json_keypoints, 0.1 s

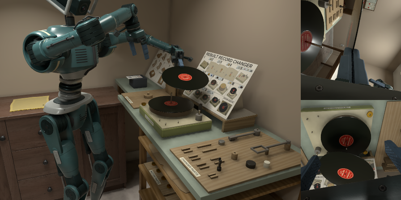R 368 86 367, 15 23 -96, -84 54 -1, 110. L 500 349 270, 47 -85 -25, 12 -22 97, 1. Base. Camera 918 -1005 583, -39 85 -35, 91 42 1
{"right": {"points": [349.3, 58.4, 482.3, 422.3, 50.5, 367.3, 313.0, 121.0, 366.6]}, "left": {"points": [443.7, 450.1, 299.8, 501.5, 346.3, 280.0, 498.9, 350.9, 259.5]}, "base": [0.0, 0.0, 0.000]}

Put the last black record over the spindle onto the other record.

{"right": {"points": [348.9, 58.3, 482.4, 421.8, 50.4, 367.3, 312.6, 120.9, 366.7]}, "left": {"points": [411.6, 426.4, 228.7, 470.6, 321.5, 229.0, 469.8, 322.9, 208.9]}, "base": [0.0, -0.2, 0.000]}
